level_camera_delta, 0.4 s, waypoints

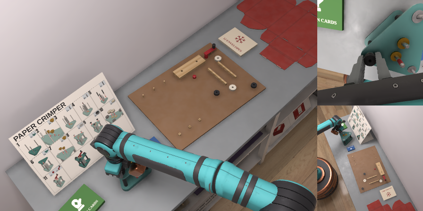R -221 1264 596, 0 100 0, 28 0 96, 24. Camera 1403, -6 82 57, 100 7 0

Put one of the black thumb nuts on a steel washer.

R501499500500432500510
